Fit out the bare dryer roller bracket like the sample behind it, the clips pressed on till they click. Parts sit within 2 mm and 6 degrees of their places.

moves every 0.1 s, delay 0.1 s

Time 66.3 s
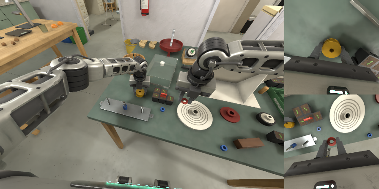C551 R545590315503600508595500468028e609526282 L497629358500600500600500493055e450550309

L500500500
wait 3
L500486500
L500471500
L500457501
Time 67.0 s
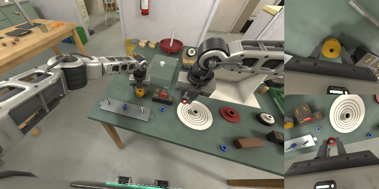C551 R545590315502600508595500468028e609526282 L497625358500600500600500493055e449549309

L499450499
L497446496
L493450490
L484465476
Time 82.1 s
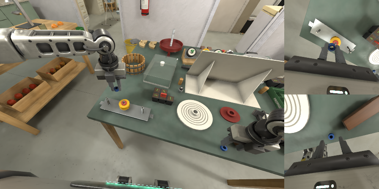C551 R591618278500600500595500468046e631532227 L468593334500600500600500506023e407528301

L458512504
L475516503
L491516501
L499510500
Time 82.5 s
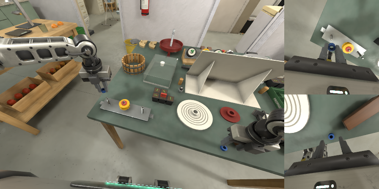C551 R591618278500600500595500468046e631532227 L453598335500600500600500505023e396530293

L500504500
hold
hold
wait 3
L500511501
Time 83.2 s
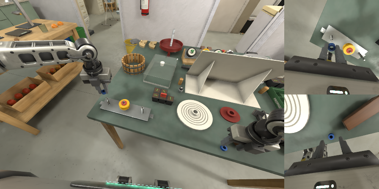C551 R591618278500600500595500468046e631532227 L453600335500600500600500506023e396531293

L500523501
L500525501
L500519501
L501514500
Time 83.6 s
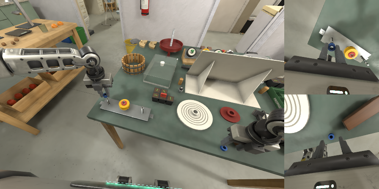C551 R591618278500600500595500468046e631532227 L453608335500600500600500506023e397534294

L500513500e503503502
L500514500e504502503
R500502500 L500517500
R500511500 L500523500
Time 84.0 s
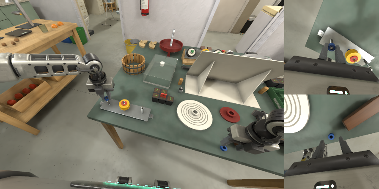C551 R591619278500600500595500468046e631532227 L453615336500600500600500506023e398536295

R499521501 L500527500
R499524501 L500524500
R500521501 L500517500
R500513500 L500509500
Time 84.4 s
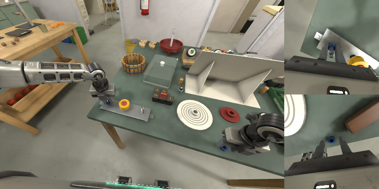C551 R591627279500600500595500468046e631533231 L453625335500600500600500506023e400541295

hold
hold
R500499500500500500460
R500500500500500500460
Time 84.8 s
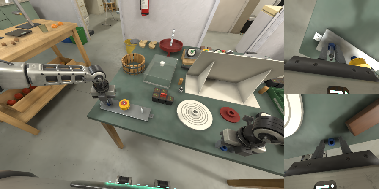C551 R591629279500600500595500468044e631534234 L453626336500600500600500506023e401542296

R500500500500500500471
hold
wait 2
R500487500 L500500500500500500515
R500472500
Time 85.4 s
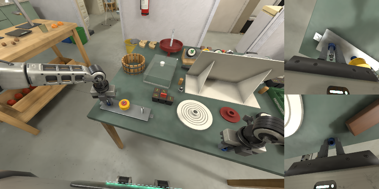C551 R591629279500600500595500468022e631534234 L453626335500600500600500506025e401542295

R500459500
R500451500 L500498500
R499447501 L500487500
R496448502 L500473500
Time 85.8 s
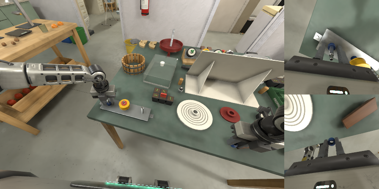C551 R591610279500600500595500468022e631532224 L453625335500600500600500506038e400542295

R484457508 L499460500
R470469515 L497453500
R459483520 L488452498
R453495523e494492566 L478456495e490490492
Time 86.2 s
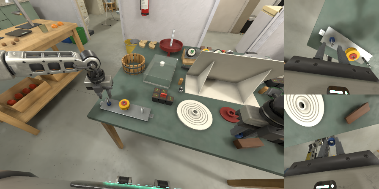C551 R582593283500600500595500468022e631531228 L452608335500600500600500506038e397535294

R451500523 L467463492
R452500524 L461471491
R451500523 L465479492e481485474
R451500523 L475486495
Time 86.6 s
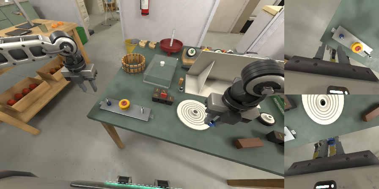C551 R561593293501600500595499468022e626527257 L438592332500600500600500506038e387530283

R452500523 L487492498
R452500523e461497548
R452500523e459496543
R452500524 L500501500
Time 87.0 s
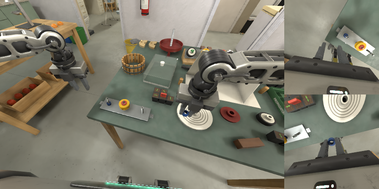C551 R540593303501600500595499468022e611526281 L433589331500600500600500505038e384527278

R451500523
R451500523
R452500523
R453501523
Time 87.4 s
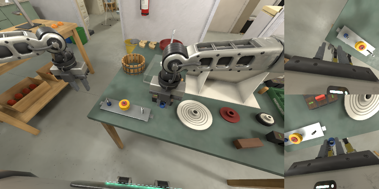C551 R519593313501600500595499468022e591527296 L433590331500600500600500506038e384527279

R456506521
R463512518
R478516512
R492516505
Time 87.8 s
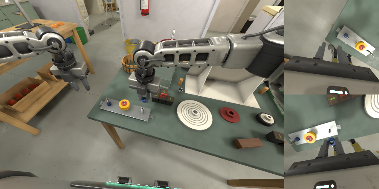C551 R502597321501600500595499468022e572530302 L433590331500600500600500506038e384527279

R500511501
hold
hold
hold
hold
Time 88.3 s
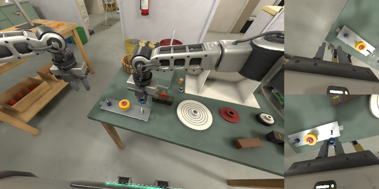C551 R501600321500600500595500468022e569532303 L433590331500600500600500506038e384527279

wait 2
R500512501
R500523501
R500524500
R500519500
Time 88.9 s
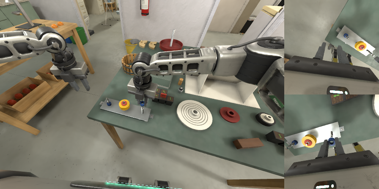C551 R501607322500600500595500468022e569535303 L433590331500600500600500506038e384527279

R500515500
R500513500
R500514500
R500517500
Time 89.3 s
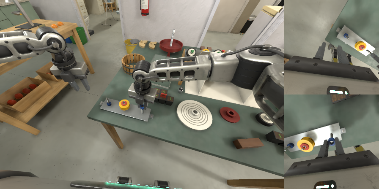C551 R501613322500600500595500468022e568539303 L433590331500600500600500506038e384527279

R500523500
R500527500
R500524500
R500517500
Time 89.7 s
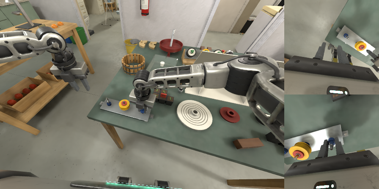C551 R501623321500600500595500468022e566544302 L433590331500600500600500506038e384527279

R500509500
hold
hold
R500500500500500500516
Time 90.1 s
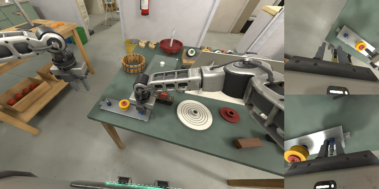C551 R501626322500600500595500469022e566547302 L433590331500600500600500506038e384527279

hold
hold
hold
R500498500
R500486500
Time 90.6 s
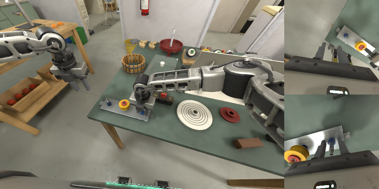C551 R501626322500600500595500469038e566547302 L433590331500600500600500506038e384527279

R501472500
R503459500500501500500
R508453500e513471502
R524462499500503500500
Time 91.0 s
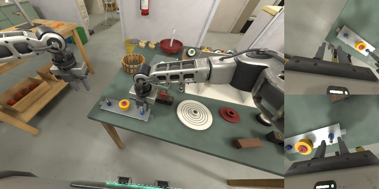C551 R502613322500600500595500468038e568541302 L433590331500600500600500506038e384527279

R540476498499505500512
R551490497499506500500
R554497497500506500500
R555500496500507500500
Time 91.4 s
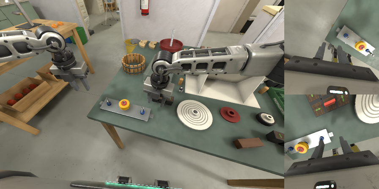C551 R519604321500600500592500461050e583532299 L433590331500600500600500506038e384527279

R555500497499507499500
R555501497499507499500
R554500497500506500500
R554500497500506500500e535495468
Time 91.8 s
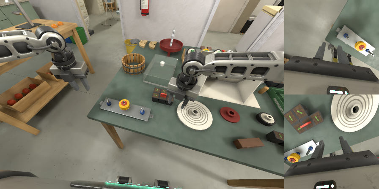C551 R543604319500600500588500452050e603531288 L433590331500600500600500506038e384527279

R554500497500507499500
R554500497500507499500
R555500497500506500500
R555501497500506500500
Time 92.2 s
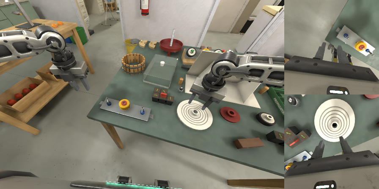C551 R567603318500600500582500443050e617530273 L433590331500600500600500506038e384527279

R554501497500507499500
R554500497500507499500
R555499497500507500500
R555500497500507500500
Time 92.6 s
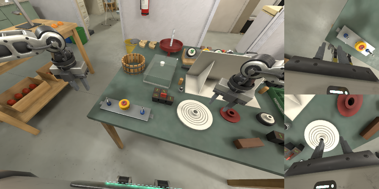C551 R590603317500600500576500436050e625530259 L433590331500600500600500506038e384527279

R554500497500506500500e508498479
R554500497499506499500e505497483
R554500497500507499500
R554500497500507500500
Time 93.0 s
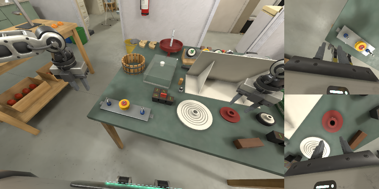C551 R614603316500600500570500428050e629530249 L433590331500600500600500506038e384527279

R554500497500507500500
R554500497500507499500
R554500497500506499500
R554500497500506500500
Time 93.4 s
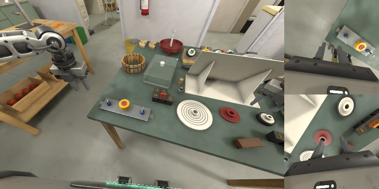C551 R637603315500600500562500421050e630531245 L433590331500600500600500506038e384527279

R553502497500507500500
R548510498500506499500
R539519499500505499500
R523522499
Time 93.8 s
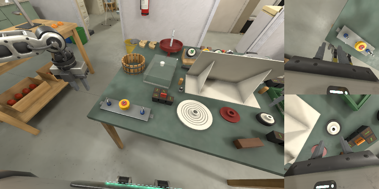C551 R659606314500600500555500416050e628532250 L433590331500600500600500506038e384527279

R508520500500502499500
R501511500
R500504500
hold
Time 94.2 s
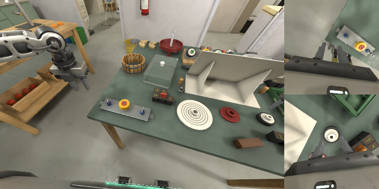C551 R663613314500600500553500415050e626536255 L433590331500600500600500506038e384527279

hold
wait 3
R499511500e498501503
R499522500e496506507
R499525501e495510509
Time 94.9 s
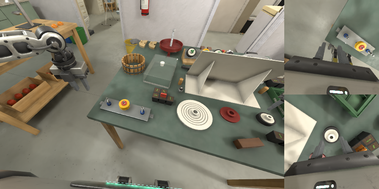C551 R662615313500600499553499415050e626536256 L433590331500600500600500506038e384527279

R500522500
R500513500
hold
hold
